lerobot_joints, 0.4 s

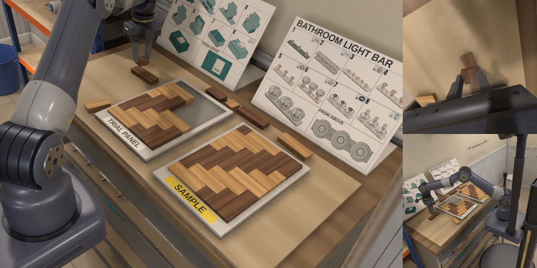R joints -32 60 41 2 81 -53, 581 331 88, -5 0 -100, 99 -9 -5, 34. Torso joints 526. Base. Camera -104 -591 741, 56 51 -65, 72 -69 8
{"j1.pos": -31.7, "j2.pos": 60.4, "j3.pos": 40.9, "j4.pos": 1.9, "j5.pos": 81.1, "j6.pos": -53.3, "grip.pos": 31, "t1.pos": 526.3, "forward.pos": 0.0, "left.pos": 0.0, "turn_left.pos": 0.0}

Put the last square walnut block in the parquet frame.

{"j1.pos": -21.3, "j2.pos": 60.6, "j3.pos": 41.4, "j4.pos": 1.7, "j5.pos": 82.6, "j6.pos": -67.3, "grip.pos": 0, "t1.pos": 526.3, "forward.pos": -0.1, "left.pos": 0.2, "turn_left.pos": 0.0}
